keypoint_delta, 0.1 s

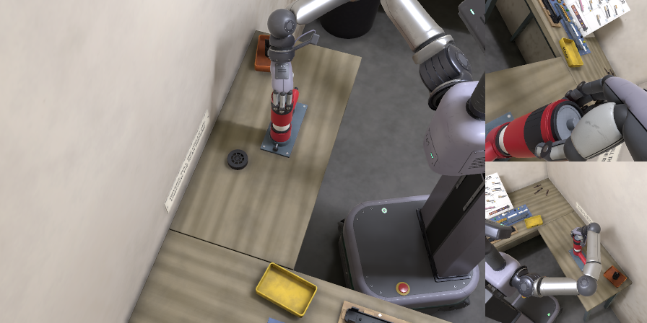R 76 1276 858, 0 100 0, -2 0 -100, 50, tips 12 7 105, 18 68 105, 3 71 105, -10 67 102. Camera 1480, -2 88 47, 100 3 0

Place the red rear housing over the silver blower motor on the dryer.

R500522500497499485501499514t500523497i499487498m500493499r500497500
